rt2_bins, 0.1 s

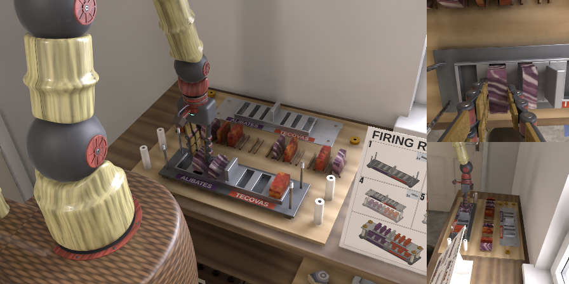R 475 16 94, -1 0 -100, -4 -100 0, 25. Base. Camera -388 -516 956, 67 38 -63, 44 -90 -8

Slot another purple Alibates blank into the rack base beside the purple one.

0 128 128 125 128 128 128 254 128 128 128
